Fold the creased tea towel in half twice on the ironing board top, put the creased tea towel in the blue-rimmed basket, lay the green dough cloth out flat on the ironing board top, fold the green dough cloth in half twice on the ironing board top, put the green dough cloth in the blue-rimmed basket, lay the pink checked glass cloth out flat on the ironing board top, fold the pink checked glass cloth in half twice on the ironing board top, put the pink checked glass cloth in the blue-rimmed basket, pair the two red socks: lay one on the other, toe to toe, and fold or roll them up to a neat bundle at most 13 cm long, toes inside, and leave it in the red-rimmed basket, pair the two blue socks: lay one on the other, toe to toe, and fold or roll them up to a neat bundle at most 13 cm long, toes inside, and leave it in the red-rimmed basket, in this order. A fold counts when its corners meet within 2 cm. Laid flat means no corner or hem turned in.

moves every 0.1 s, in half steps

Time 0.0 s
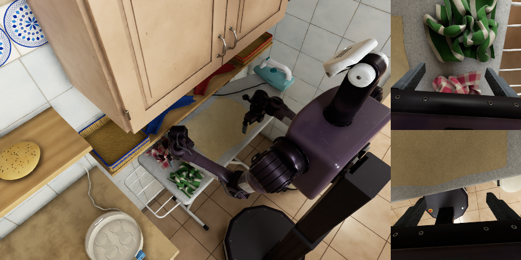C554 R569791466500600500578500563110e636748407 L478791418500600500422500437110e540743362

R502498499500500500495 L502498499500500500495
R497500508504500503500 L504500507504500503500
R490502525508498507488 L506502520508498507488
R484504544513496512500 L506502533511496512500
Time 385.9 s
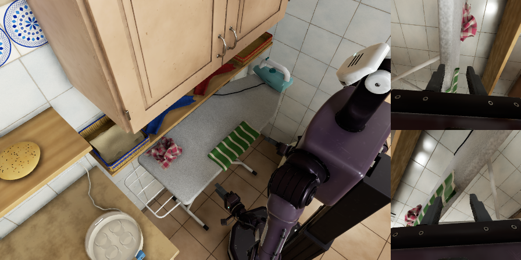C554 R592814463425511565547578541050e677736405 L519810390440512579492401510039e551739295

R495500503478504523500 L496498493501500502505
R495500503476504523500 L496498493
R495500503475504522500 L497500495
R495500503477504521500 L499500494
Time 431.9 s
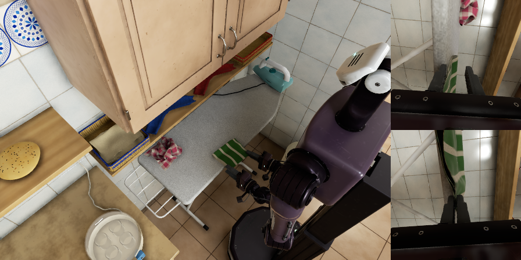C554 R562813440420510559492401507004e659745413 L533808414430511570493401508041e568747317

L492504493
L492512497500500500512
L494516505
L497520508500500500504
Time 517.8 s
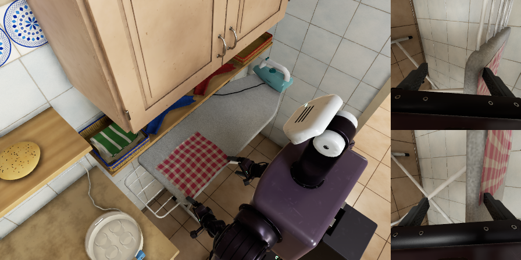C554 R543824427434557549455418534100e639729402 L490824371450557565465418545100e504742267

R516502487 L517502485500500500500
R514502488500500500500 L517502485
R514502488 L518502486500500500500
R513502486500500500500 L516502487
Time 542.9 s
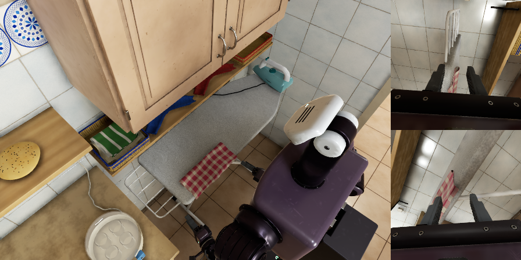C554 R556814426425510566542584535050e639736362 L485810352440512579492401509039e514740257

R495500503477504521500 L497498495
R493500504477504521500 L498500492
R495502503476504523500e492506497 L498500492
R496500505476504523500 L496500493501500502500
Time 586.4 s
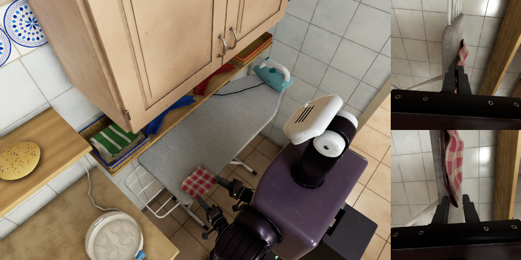C554 R520811401418510556491401506024e621745376 L498813376440511579493401508003e522747279

R489500505
R489500505
R495498503
R500496500500500500497
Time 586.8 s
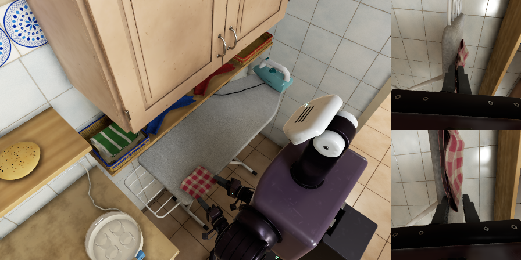C554 R518811402418510556491401506024e619745377 L498813376440511579493401508003e522747279

hold
hold
hold
R501498497
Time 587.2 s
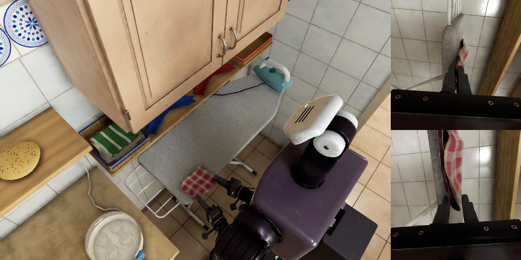C554 R518811402418510556491401506021e619745377 L498813376440511579494401508003e522747279

hold
hold
hold
R502504499500500500491
R504508498500500500479
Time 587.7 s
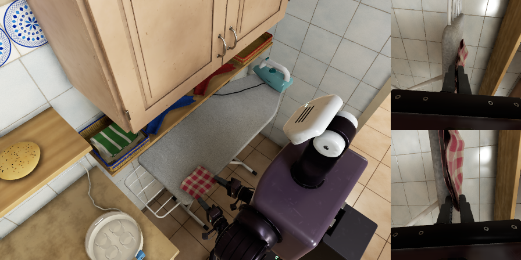C554 R518811402418510556491401506006e619745377 L498813376440511579494401508003e522747279

R502510499
R502510499
R502506499
hold
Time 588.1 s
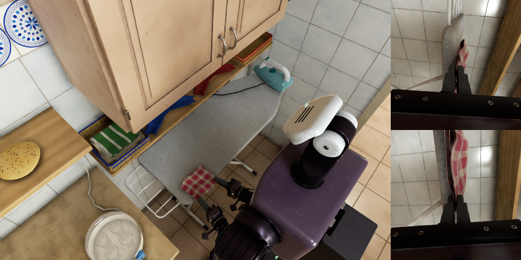C554 R518813402418510556492401506004e618746375 L498813376440511579494401508003e522747279

hold
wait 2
R502486499 L500486500502500499500
R501470502498500501500 L497472504
R495460507495500498500 L491462509497498495500
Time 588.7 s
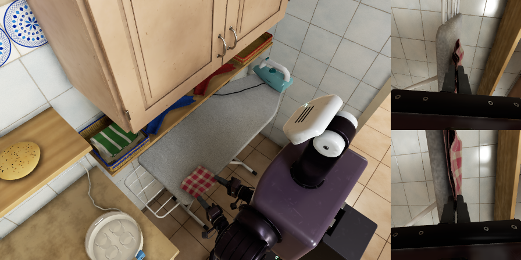C554 R518809403418511556491401507004e620745377 L498809377440511579492401508003e521747277

R488454511493500495500 L485456514495500491500e452492473
R481454516492500493500 L480454519493500490500
R477456521490500489500e518486545 L475456522490500489500
R477456521488500486500e515484546 L475458522489500488500
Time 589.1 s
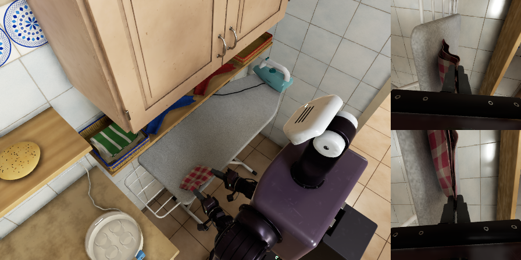C554 R514799407420522555484402515004e626742386 L493799381441521578484402515003e511745271

R478456518487500484500 L476458519487500484500
R478456518485500483500 L478454518485500483500
R480456519483500484500 L479454520485500483500
R479458520483500484500 L479460520484500481500
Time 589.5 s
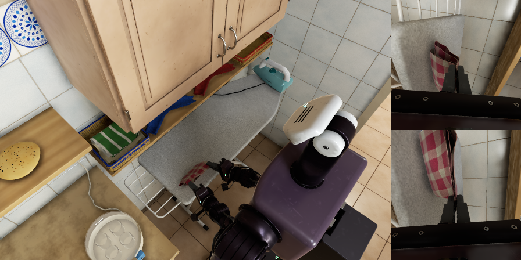C554 R509790412423538552472408526004e629738394 L487790386444538574472408526003e502742268

R478462518484498481500 L477464521484500481500
R479468520484500481500 L477468521484500481500
R479472520482500482500 L477472521484502481500
R478476518481500480500 L479474520483502480500
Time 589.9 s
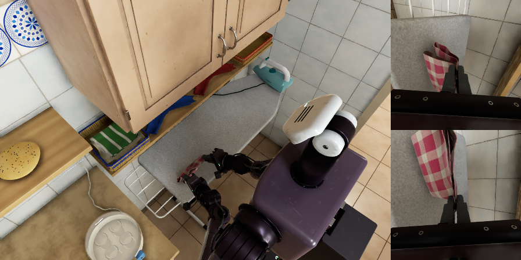C554 R503783416430555545459417538004e628736400 L482783391452555569459417537003e497740269

R480476517483500480500 L479476520481500480500
R480478517483500480500 L479480520481500480500
R480482517482500482500 L479482520484500481500
R483486515486500485500 L483486515487500484500
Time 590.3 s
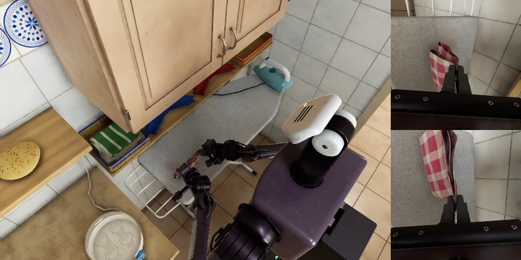C554 R498779421439570538448429548004e623737403 L477779396460569560448429548003e494740273

R489492510489498488500 L487490509490500489500
L495496503495500494500
R501498497497500499500
hold
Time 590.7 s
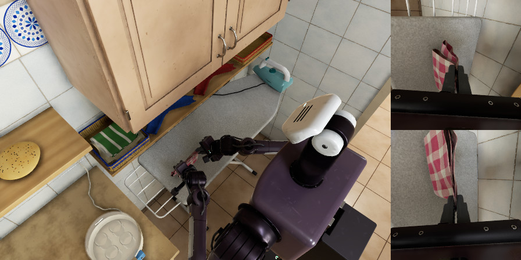C554 R497778422442574535445433550004e620739400 L476778397463573558445433550003e497742275

hold
hold
hold
hold
hold
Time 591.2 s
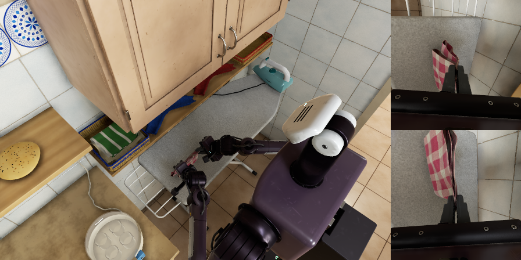C554 R497778422442573534445433550004e620739400 L475778397463573558445433550003e497742275

R496512505499500498500 L496510505497500499500
R488526511 L488526511
R485538514499500498500 L484538513499500498500
R486544512498500496500 L486546512498500496500
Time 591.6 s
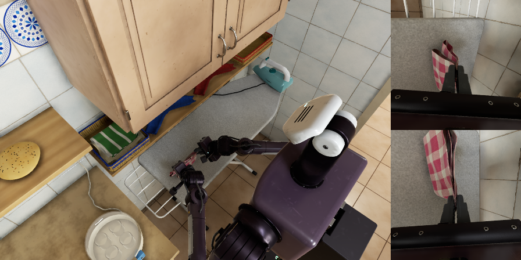C554 R495784424442574534445434551004e617740400 L473784399464574557445434551003e498742278

R492546506 L490546507
R500544500 L498542501500500500500
R509540491505500506500 L510540493505500506500
R518538482511500512500 L517538485511500512500
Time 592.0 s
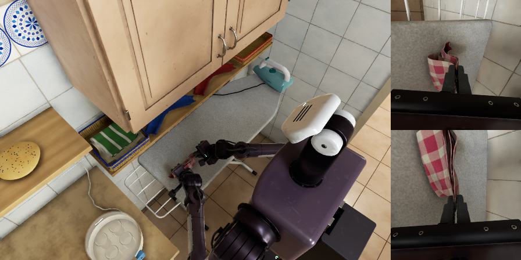C554 R494794425442574535445433550004e616740400 L472794400463573557445433550003e499743279

R528534475513500516500 L524534477514500515500
R533532472514500515500 L528532472514500515500
R530530471517500516500 L528530472515500517500
R528528475518500518500 L526528476516500519500
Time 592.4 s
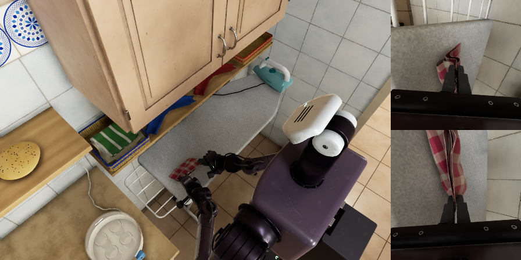C554 R500802419434562542454422542004e621740398 L478801395455561565454422542003e500742274

R528526475517500520500 L526526476517500520500
R529524474517500520500 L526524476517498520500
R530518471519502520500 L529520474519498520500
R532516470519502520500 L530516471519500520500
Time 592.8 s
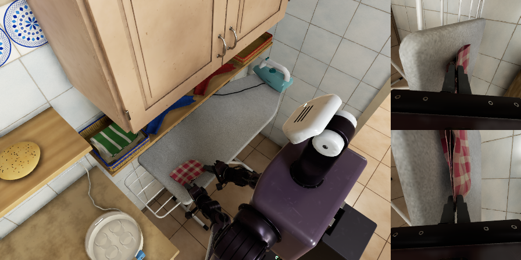C554 R506807414426545550467411531004e623741392 L484807390447545572466411530003e506744273

R534514469519500520500 L532514470517500520500
R533512468518500518500 L530512471516500519500
R528510472514500515500 L526508476514500515500
R521504480511500512500 L520504481511500512500
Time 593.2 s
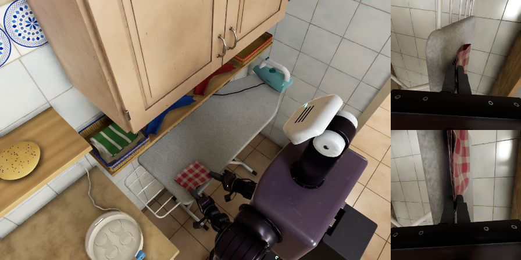C554 R513810407421528554479404519004e623743385 L490810384442528577479404519003e513745274

R512502487506500508500 L512502489506500508500
hold
hold
hold
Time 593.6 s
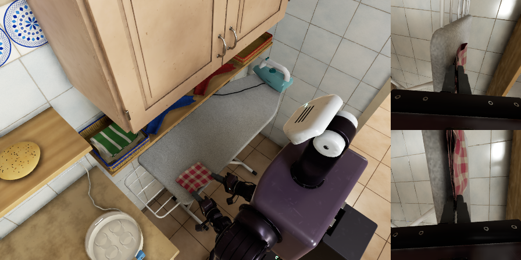C554 R515810406420524555482403516004e623743383 L492810382441524578482403517003e515746275

hold
L499496498502500499510
L497492499500500500521
L497488499
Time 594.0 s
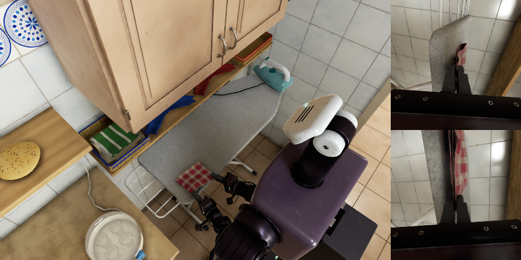C554 R515810406420524555482403516004e623743383 L491809383442524578482403517003e514746274

L498486501
hold
L498496496
L494498488
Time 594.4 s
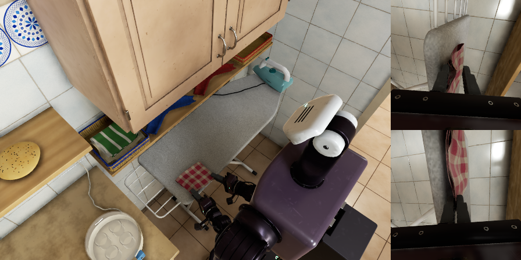C554 R515810406420524555482403516004e623743383 L491808383442524577482403517024e513745273

L490498480
L487498475
L486498469502500499504
L492496466
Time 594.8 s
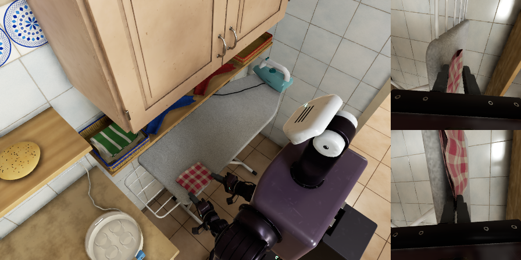C554 R515810406420524555482403516004e623743383 L488807378442524578482403516024e511744269

L500496464500498500506
L513496460
L524498459
L518498473
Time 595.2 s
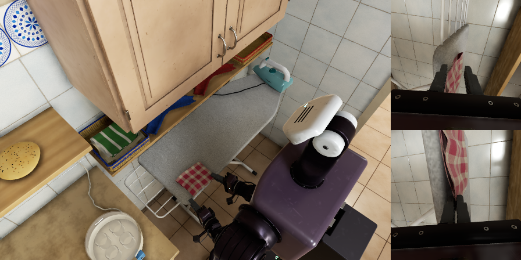C554 R515810406420524555482403516004e623743383 L490807369441524577482403516030e511742263

hold
hold
hold
hold
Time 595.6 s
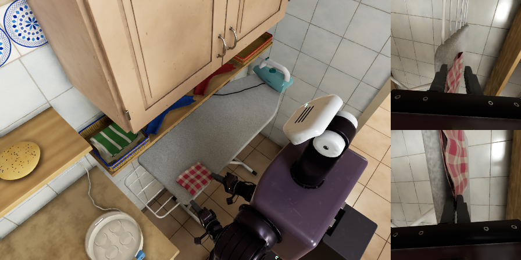C554 R515810406420524555482403516004e623743383 L490807368441524577482403516030e512742262

hold
R502492499500500500510
R499488503500500500524
R500486504
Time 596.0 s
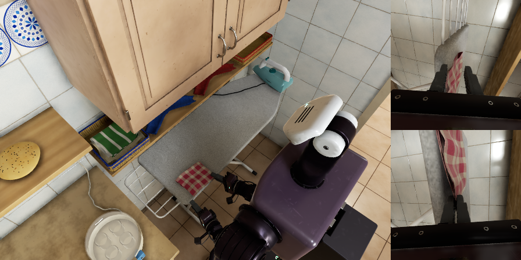C554 R514809406420524555482403517006e623743383 L491807368441524577482403516030e512742262

R499484503500500500534
R498486501
R498488501
R500492500
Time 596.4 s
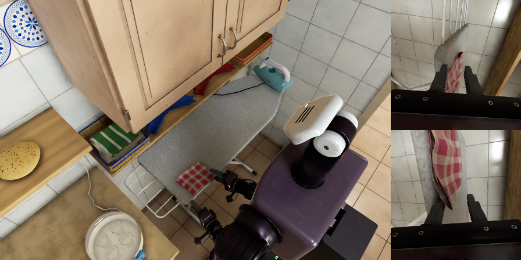C554 R514806407420525555482403517040e625742385 L491807368441524577482403516030e512742262

hold
R508500503
R517500507
R523500511
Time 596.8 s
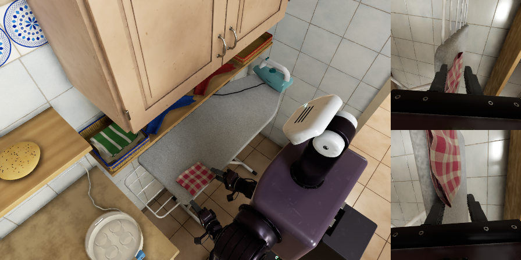C554 R515806408420524555482403516040e626742386 L490807368441524577482403516030e512742262

R525500510
R530500507
R533498503
R536498500
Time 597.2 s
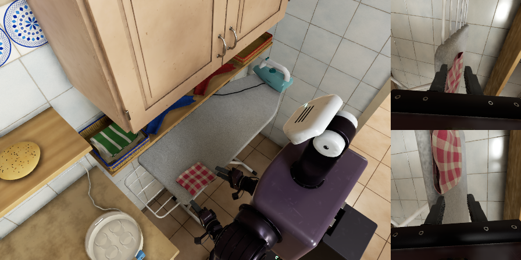C554 R522806410420524555482403517040e631739387 L491807368441524577482403516030e512742262

R536500495
R522500495
hold
hold
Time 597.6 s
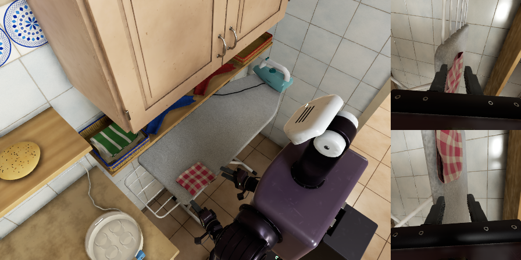C554 R527806409420524555482403517040e633738387 L491807368441524577482403516030e512742262

hold
R496486500497500495495
R490472503494500488488
R483464506491500482500
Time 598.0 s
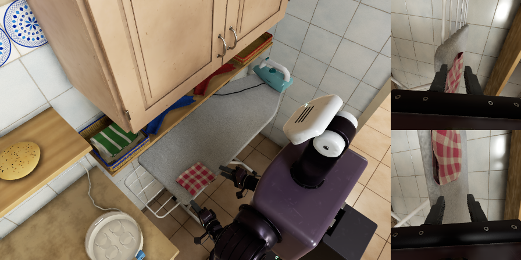C554 R525803410421529554477404519040e635736390 L490807368441524577482403516030e512742262

R477460507489498479480
R472468507488498477500e501488538
R470480506487500475490
R462490506486500478500
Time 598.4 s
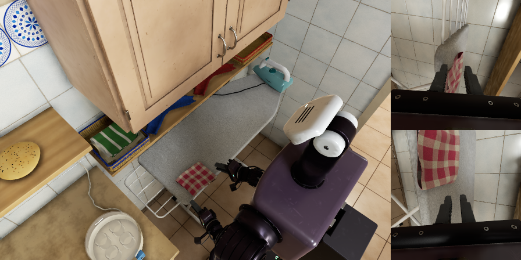C554 R519797412428548550461412527015e635734397 L491807368441524577482403516030e512742262

R457500504488500481494
R451504505489500483500
R445504503487500484492
R445506503487500484500
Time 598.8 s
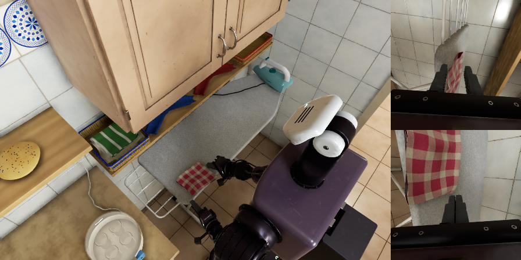C554 R508797413436562545449421535000e627738398 L491807368441524577482403516030e512742262

R447506502490498485500
R450510503492500488500
R453516504494500492500
R458528506
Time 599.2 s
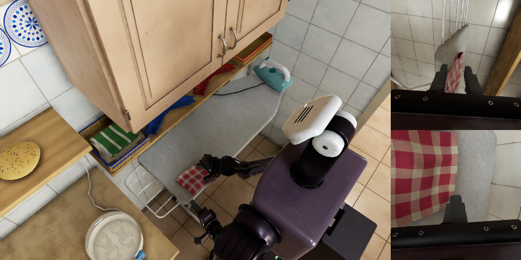C554 R496800414442570541442429540000e615742397 L490807368441524577482403516030e512742262

R465536507
R481536503
R496530500
R502516499
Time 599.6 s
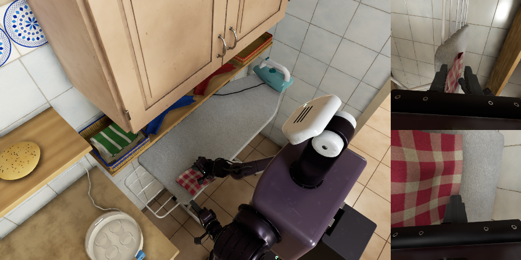C554 R491808415442571540442429540000e609744395 L490807368441524577482403516030e512742262

hold
hold
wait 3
R502500499
R502502499
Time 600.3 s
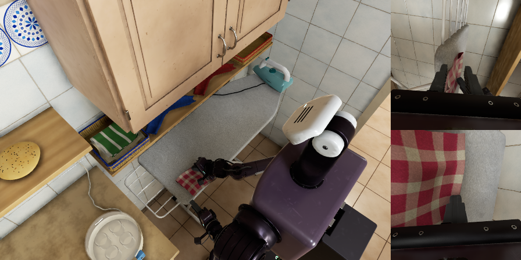C554 R491809415442571540442429540000e609744395 L490807368441524577482403516030e512742262

R502504499
R500504500
R500504500
R502504499
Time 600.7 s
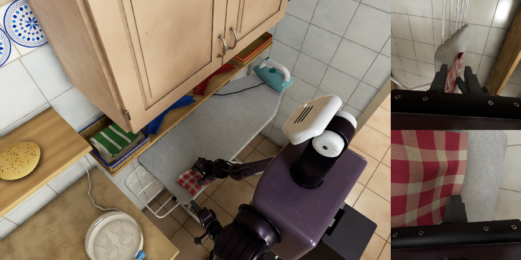C554 R491811416442571540442429540000e608744395 L490807368441524577482403516030e512742262

hold
R501502497
hold
R502502499
hold
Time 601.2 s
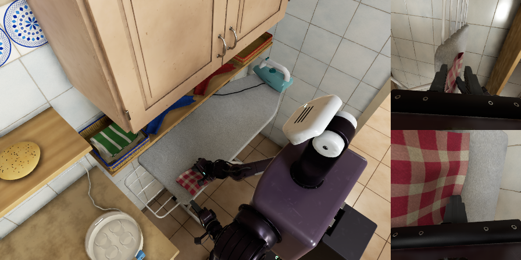C554 R491811415442570540442429540000e608744394 L491807368441524577482403516030e512742262

hold
R504500503
R507500505
R508500507
R509500509
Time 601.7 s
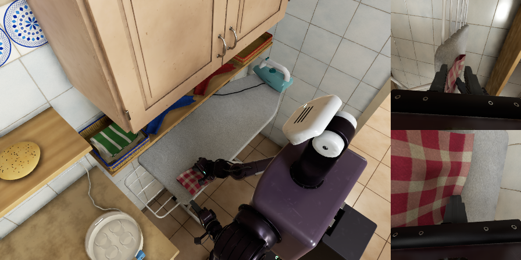C554 R492811416442571540442429540000e609744395 L490807368441524577482403516030e512742262

R510500506
R509500504
R507500505
R505498506
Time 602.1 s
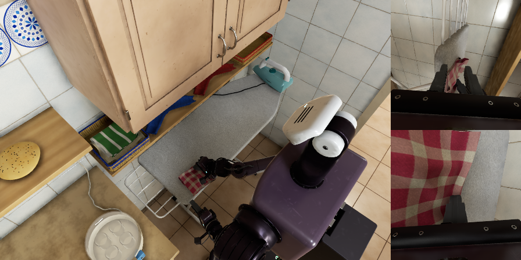C554 R493811418442571540442429540000e610743395 L490807368441524577482403516030e512742262

R504498503
hold
R502500499
hold
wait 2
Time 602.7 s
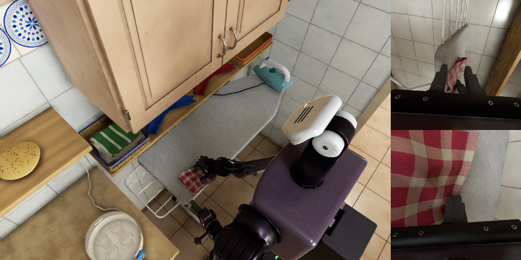C554 R494811418442571540442429540000e610743396 L490807368441524577482403516030e512742262

R504484498
R505468497500500500510
R512458496501500502507
R521452492503500505509
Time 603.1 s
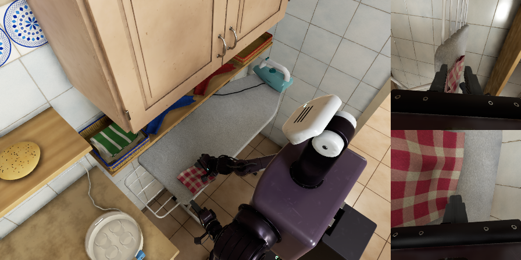C554 R496804418441570541442428540006e613742397 L490807368441524577482403516030e512742262

R533456490505500506500
R543468487506500508507
R546482485509500513500
R550492484511500517517
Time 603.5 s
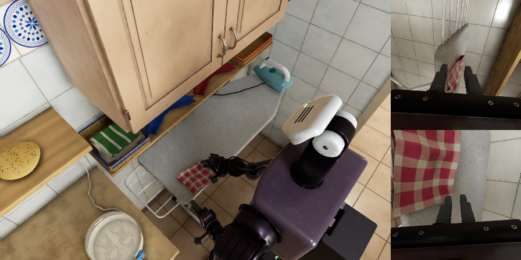C554 R505798415436562544449422535021e623739398 L491807368441524577482403516030e512742262

R554496482514500518500
R554496482514500518506
R551498481512500519500
R549498482514500520505
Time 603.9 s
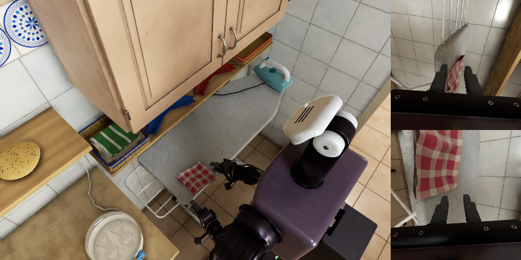C554 R517798411428548549460412527032e633736397 L491807368441524577482403516030e512742262

R542502485515502521500
R536510486516502523508
R530522489516500523500
R529532490516500523500
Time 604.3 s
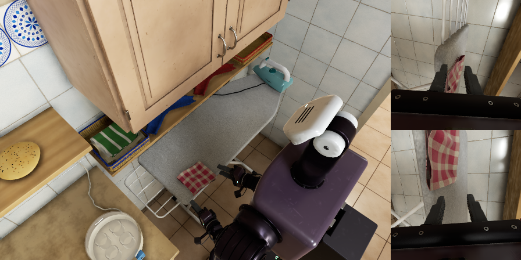C554 R524801409421529554476404516040e635736391 L491807368441524577482403516030e512742262

R523532493514500520500
R516528492510500515500
R508516494506500508500
hold
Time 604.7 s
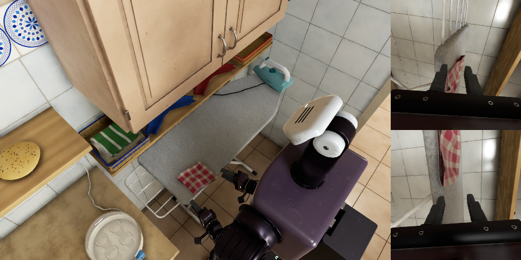C554 R527806408419517556486401509040e631740385 L490807368441524577482403516030e511742262

R502500499500500500500
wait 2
R500508500502500504500
R499516498503500505500
R495518496505500506500
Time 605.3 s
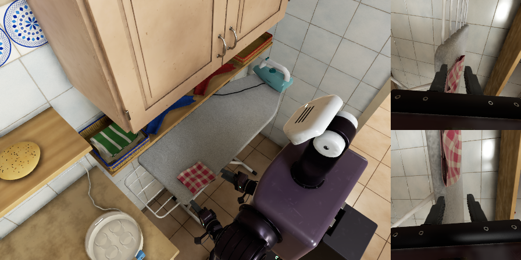C554 R527808408419515556488401509040e629741383 L491807368441524577482403516030e512742262

R495518494506500508500
R487514493
R482512491
R479508490
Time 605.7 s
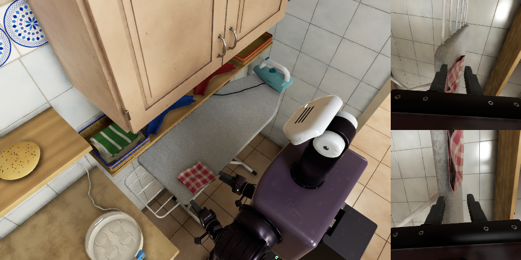C554 R524812406418510556491401506040e623744379 L490807368441524577482403516030e511742262

R477504489
R478500487
R481494485500500500490
R490488489
